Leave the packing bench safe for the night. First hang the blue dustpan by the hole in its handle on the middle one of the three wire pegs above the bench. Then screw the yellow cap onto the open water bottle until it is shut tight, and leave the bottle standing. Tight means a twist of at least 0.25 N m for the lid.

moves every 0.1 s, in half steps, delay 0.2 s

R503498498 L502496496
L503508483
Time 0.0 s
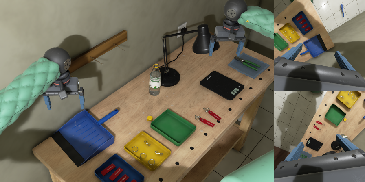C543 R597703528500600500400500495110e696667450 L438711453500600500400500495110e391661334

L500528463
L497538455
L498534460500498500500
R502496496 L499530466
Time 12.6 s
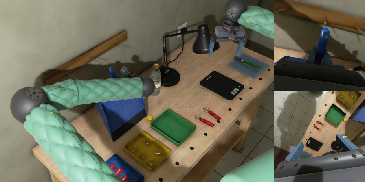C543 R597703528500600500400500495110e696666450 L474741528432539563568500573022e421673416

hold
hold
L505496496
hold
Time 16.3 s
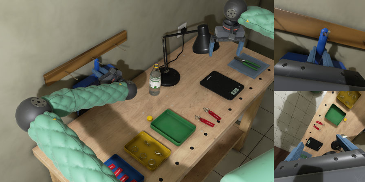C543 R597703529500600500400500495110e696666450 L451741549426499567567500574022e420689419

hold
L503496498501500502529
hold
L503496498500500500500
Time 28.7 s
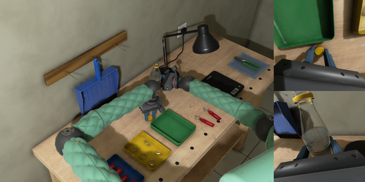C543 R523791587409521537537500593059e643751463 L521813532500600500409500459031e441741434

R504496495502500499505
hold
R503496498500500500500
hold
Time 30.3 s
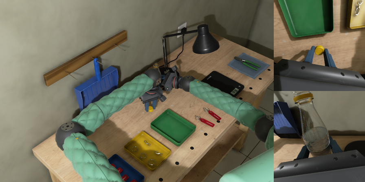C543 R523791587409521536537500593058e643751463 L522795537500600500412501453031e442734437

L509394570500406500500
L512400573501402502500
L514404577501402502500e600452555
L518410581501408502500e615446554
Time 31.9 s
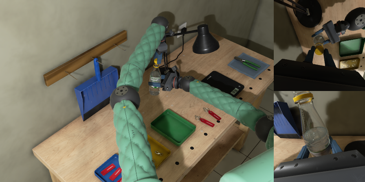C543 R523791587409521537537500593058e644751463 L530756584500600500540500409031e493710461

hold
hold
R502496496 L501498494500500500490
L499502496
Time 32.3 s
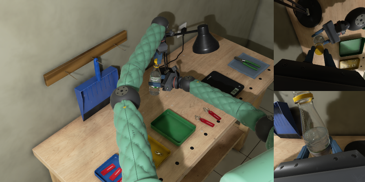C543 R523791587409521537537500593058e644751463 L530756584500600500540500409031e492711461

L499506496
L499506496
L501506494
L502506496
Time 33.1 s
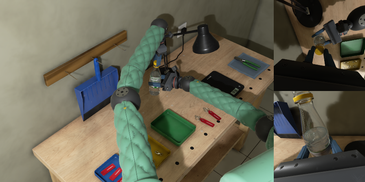C543 R523791587409521537537500593058e644751463 L529760584500600500540500409030e492713461

L502506496
hold
R502494493 L502494493
hold
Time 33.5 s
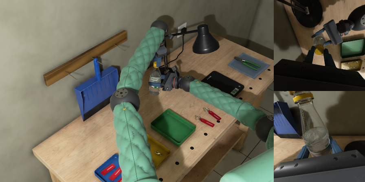C543 R523791587409521537537500593058e644751463 L529761584500600500540500408030e492713461

L501494494
hold
hold
hold
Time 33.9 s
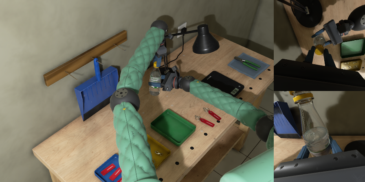C543 R523791586409521536537500593058e644751463 L529761584500600500540500409030e492713461

L502496496500518500500
L502498496500548500500
L502500496500566500500
L502502496502572499500
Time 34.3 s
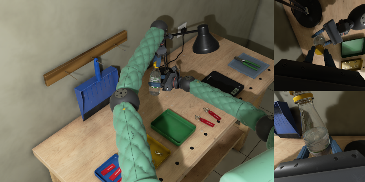C543 R523791586409521537537500593058e644751463 L529761584500600500530500405030e492714461

L501504494502576499500
L501502494500578500500
L502502496500576500500
R502494496 L502500496500576500500
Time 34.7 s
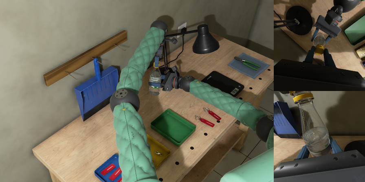C543 R523791586409521537538500593058e644751463 L529761584500600500476500403030e492714461

L502500496500576500500
L502500496500574500500
L502500496500576500500
L501500494502576499500
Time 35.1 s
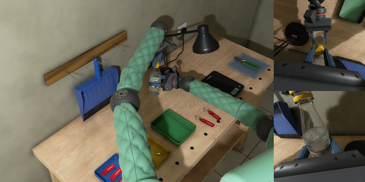C543 R523791586409521537537501593058e644751463 L530761584500600500427500431030e493714461

L501500494502576499500
L502500496500576500500
L502500496500576500500
L502500496500576500500
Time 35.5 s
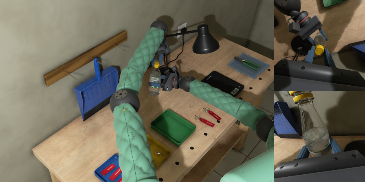C543 R523791586409521537537501593058e644751463 L529761584500600500402500482030e493715461

L502500496502576499500
L502500496502574499500
L502500496502576499500
L502498496500576500500
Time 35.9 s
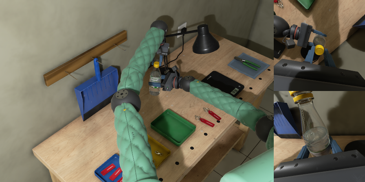C543 R523791586409521536537501593058e644751463 L529761584500600499405500531030e493715461

L504498495500576500500
L504500495502576499500
L504498495502576499500
L502498496502576499500
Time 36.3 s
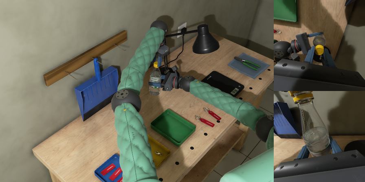C543 R523791586409521537537501593058e644751463 L529761584500600499443501582030e493715461

L502498496502574499500
L504498495500574500500
L504498495500578500500
L504498495502578499500
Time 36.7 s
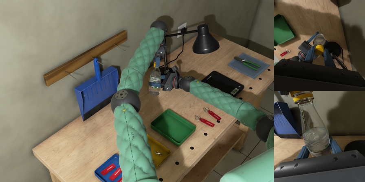C543 R523791586409521537537501593058e644751463 L529762584500600500495500600030e493715461

L501498494502574499500
L502498496500574500500
L504498495500572500500
L504498495502568499500
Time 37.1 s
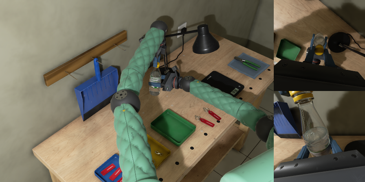C543 R523791586409521537537500593058e644751463 L529762584500600500551500586030e493715461

L502498493502564499500
L502498496500554500500
L502498496500540500500
R502494496502498499505 L504500495500526500500
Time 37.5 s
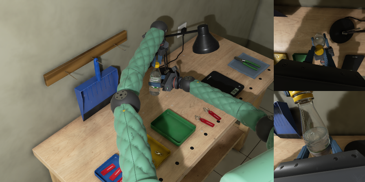C543 R523791586410521537538500592057e645751463 L529762584500600500586500551030e493716461

R501494494502498499500
hold
L502500496502502499500
hold
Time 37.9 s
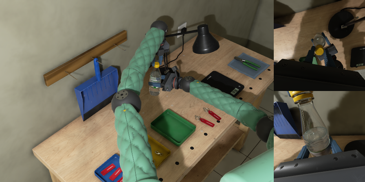C543 R523791586410521538539501592057e645751463 L529762584500600499593501538030e493715461

hold
L502496493500500500500
hold
R502494496
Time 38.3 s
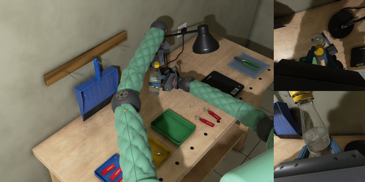C543 R523791586410521537538500592057e645751463 L529762584500600499593500538030e493716461

hold
R502494496502498499532 L501496494500502500522
hold
hold
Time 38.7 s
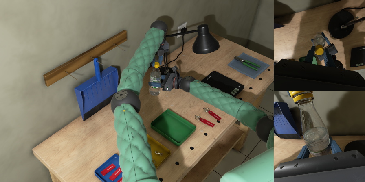C543 R523791586410521537538500593056e645751463 L529762584500600499592500538030e493716461

hold
hold
R517496490 L504484495
R545496480 L504466495
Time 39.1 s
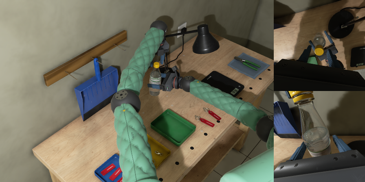C543 R523791586409521537537500593088e645751463 L529762584500600499593500537052e493716461

R579494469 L505444494
R601494458 L507426492
R596494459 L506428491
R577496466 L502442493
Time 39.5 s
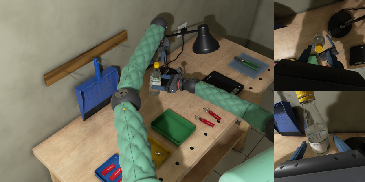C543 R535791582409521537538500593088e664752460 L529754584500600499593500537052e494710461

R545498480 L498468494
L498486497
L498498497502500499500
hold
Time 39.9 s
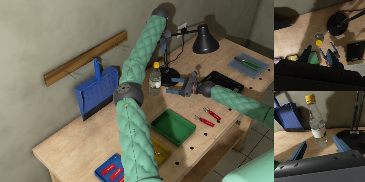C543 R549791576409521537537500593088e676752457 L530743584500600499593500537052e495706461

hold
L501494492
R499494496
hold
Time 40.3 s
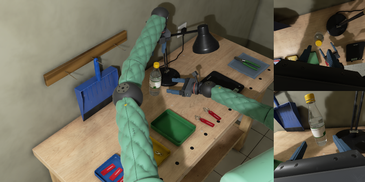C543 R549791576409521537537500593088e676752457 L530744584500600500593500537052e495706462

R498496497
hold
hold
hold
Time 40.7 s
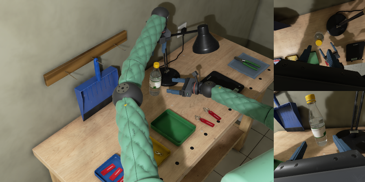C543 R549791576409521536537500593088e676752457 L530743584500600500593500537052e494706461

hold
hold
hold
R499496498
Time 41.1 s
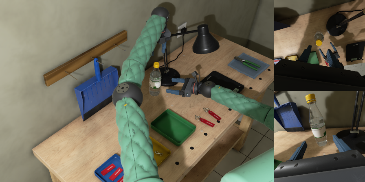C543 R548791576409521536537500593088e676752457 L530743584500600500593500537052e494706461

hold
hold
hold
hold
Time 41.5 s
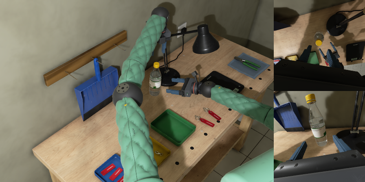C543 R548791576409521536537500593088e676752457 L530743584500600500593500537052e494706461

done
